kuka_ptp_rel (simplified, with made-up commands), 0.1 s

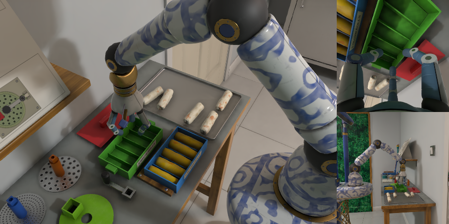R joints -13 38 -11 95 9 48 -3, 557 39 70, 0 -1 -100, 100 2 0, 50, tips 0 -33 146, 29 17 146, -29 16 146. Torso joints 523. Base. Camera 143 491 754, 37 -59 -72, -85 -52 -1

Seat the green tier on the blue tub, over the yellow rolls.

PTP_REL {A1 -0.55, A2 -0.43, A3 -0.03, A4 -0.26, A5 -0.14, A6 0.70, A7 0.65}
GRIP(50.9)
